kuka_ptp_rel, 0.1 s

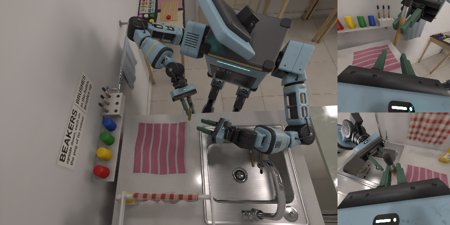R joints -25 127 61 131 64 -28 46, 480 -90 1182, 61 65 -46, 77 -61 17, 15. L joints 84 31 -52 101 111 -50 -50, 497 -25 1130, 0 -97 -25, -98 5 -20, 38. Torso joints 446. Base. Camera 837 79 1975, -35 -29 -89, -46 88 -11

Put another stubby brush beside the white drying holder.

R: PTP_REL {A1 0.45, A2 -1.47, A3 0.06, A4 0.96, A5 -1.80, A6 -2.92, A7 3.09}
R: GRIP(12.8)
L: PTP_REL {A1 0.57, A2 2.01, A3 -1.14, A4 1.45, A5 -1.41, A6 -0.44, A7 4.02}
